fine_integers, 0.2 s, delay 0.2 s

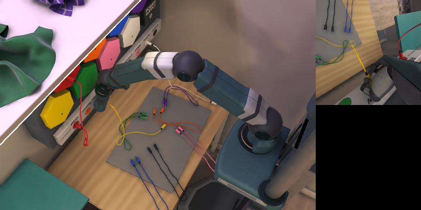R 711 95 300, 46 -51 -72, -8 79 -61, 0, tips 20 36 105, 19 57 107, 7 45 63. Base. Camera 95 681 1493, 27 -48 -83, -86 -51 1
71075,9478,29978,-3147,25542,-8456,0,2034,3582,10500,1913,5675,10740,651,4486,6276,0,0,0

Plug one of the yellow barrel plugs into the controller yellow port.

71841,9593,30206,-3774,25539,-8513,0,1942,5285,9598,2213,3976,9541,651,4436,6337,24,1,-3
